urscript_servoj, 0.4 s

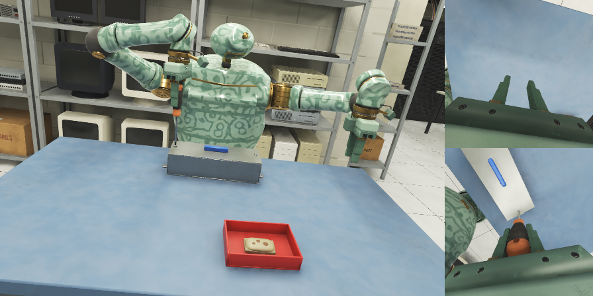R joints 139 39 -89 111 -101 124 -43, 420 -146 229, 1 1 -100, 97 -26 1, 31. L joints 117 64 -82 92 151 -140 -7, 520 399 150, -1 0 -100, 100 -1 -1, 36. Torso joints 205. Base. Camera 1376 -26 463, -93 4 -36, 0 99 12
servoj([2.4183, 0.6757, -1.5487, 1.9437, -1.7559, 2.1718, -0.7432]) # right
rq_move(182) # right
servoj([2.0475, 1.1095, -1.4353, 1.5988, 2.6364, -2.4496, -0.1178]) # left
rq_move(172) # left
set_torso([0.205])
set_base([0.000, 0.000, 0.0000])

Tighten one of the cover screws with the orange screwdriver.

servoj([2.3696, 0.6717, -1.4901, 1.9515, -1.8005, 2.2225, 0.1598]) # right
rq_move(255) # right
